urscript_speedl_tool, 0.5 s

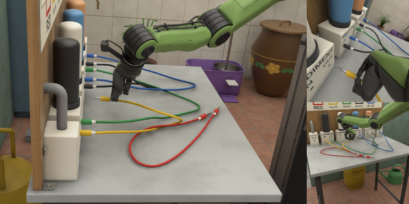R -70 496 1069, -20 96 -20, -8 18 98, 0, tips 18 37 106, 19 54 109, 6 44 63, -10 42 56. Base. Camera 1317, 4 41 91, 100 -9 0

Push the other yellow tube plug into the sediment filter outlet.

speedl(in_tool([0.022, 0.000, 0.004, 0.04, -0.08, -0.07]), a=5)
rq_move(255)
set_thumb([0.000, 0.000, 0.000])
set_index([0.000, 0.000, 0.000])
set_middle([0.000, 0.000, 0.000])
set_ring([0.000, 0.000, 0.000])
set_base([0.000, 0.000, 0.000])
